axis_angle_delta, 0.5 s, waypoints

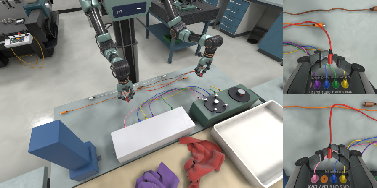R 537 -205 955, 0 0 -100, -7 100 0, 6, tips 0 -13 145, 12 10 146, -12 11 146. L 539 351 959, 0 0 -100, 9 100 1, 7, tips 0 13 145, 12 -11 146, -12 -11 146. Base. Camera 1033 -293 1571, -61 22 -76, 38 92 -3

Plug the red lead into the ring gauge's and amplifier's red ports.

right position: 0.4 0.6 -0.1; rotation: -0.76 0.65 0.00 0.4; gripper: 0.0; thumb: 0.0 1.8 -0.9; index: 0.0 -1.5 -0.7; middle: 0.0 -1.5 -0.7
left position: 0.4 0.6 -0.5; rotation: -0.76 0.65 -0.01 0.4; gripper: 0.0; thumb: 0.0 -1.9 -0.9; index: 0.0 1.5 -0.7; middle: 0.0 1.4 -0.6
base: 6.5 9.7 0.1
